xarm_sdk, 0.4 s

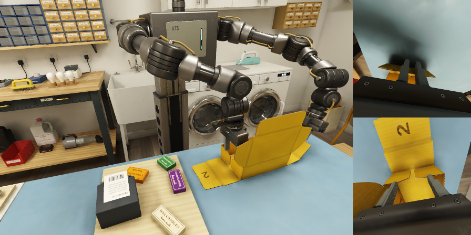R 530 -25 839, 2 7 -100, -99 12 -1, 76. L 580 315 813, -5 -34 -94, 99 -15 0, 16. Base. Camera 963 -462 1304, -81 37 -45, 44 90 -5
right.set_servo_cartesian([530.2, -25.4, 839.5, -179.3, 4.3, -96.9])
right.set_gripper_position(585)
left.set_servo_cartesian([579.6, 314.5, 812.7, -180.0, 20.0, 81.2])
left.set_gripper_position(120)
base.move(0.0, 0.0, 0.0)

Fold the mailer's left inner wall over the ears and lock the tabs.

right.set_servo_cartesian([530.3, -27.7, 828.4, -180.2, 4.2, -97.0])
right.set_gripper_position(591)
left.set_servo_cartesian([576.8, 308.1, 811.3, -179.9, 23.6, 81.6])
left.set_gripper_position(121)
